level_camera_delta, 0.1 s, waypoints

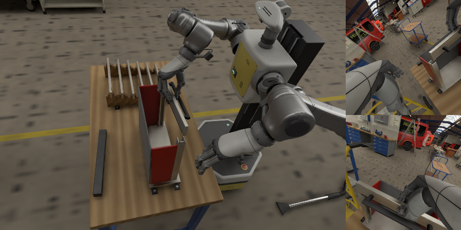R 51 590 591, 10 95 -31, -95 0 -32, 6, tips 16 37 134, 27 58 135, 6 59 135, -11 59 132. L 188 566 323, 0 100 0, 99 0 16, 104, tips 9 10 133, 25 -112 135, 6 -113 135, -11 -113 131. Base. Camera 970, 7 76 65, 100 -9 0

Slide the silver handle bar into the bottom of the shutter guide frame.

R501509499500500500494t504536483i494480489m499492495r500495498 L501500500500500500500 B500500500
